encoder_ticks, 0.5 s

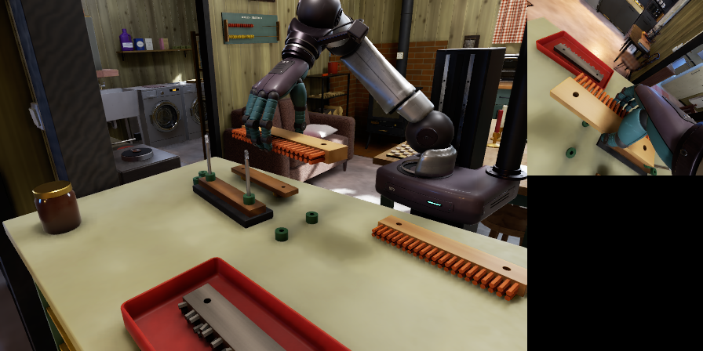R joints 66 45 102 94 -63 63 32, 558 2 1146, 0 0 -100, 99 11 0, 64, tips 16 7 125, 21 87 125, 4 85 125, -13 84 121, -28 82 109. Torso joints 655. Base. Camera 916 449 1294, -54 -77 -35, -81 59 -4
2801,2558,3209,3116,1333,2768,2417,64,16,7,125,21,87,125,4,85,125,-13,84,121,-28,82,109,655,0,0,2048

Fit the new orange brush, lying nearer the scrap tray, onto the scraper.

2884,2665,3207,3007,1333,2806,2199,49,16,29,122,21,74,124,4,79,124,-13,81,121,-28,82,109,655,0,0,2048
